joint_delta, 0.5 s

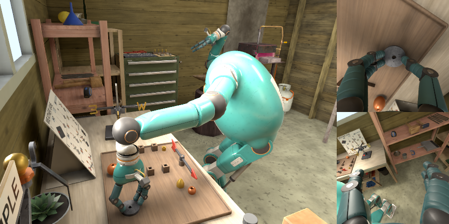R joints 57 74 72 139 -55 112 -38, 285 -295 361, 70 51 -50, 48 -85 -21, 126, tips 0 -75 146, 12 74 147, -12 74 147. L joints -7 89 33 47 -88 88 12, 263 800 29, 0 0 -100, 54 84 0, 35, tips 0 27 146, 12 -25 147, -12 -25 147. Torso joints 349. Base. Camera 20 1261 525, 26 -89 -37, -96 -29 2

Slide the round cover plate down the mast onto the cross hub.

R500500501500501501500500 L419507603538498515519485t500471488i500522493m500522492 B500500500
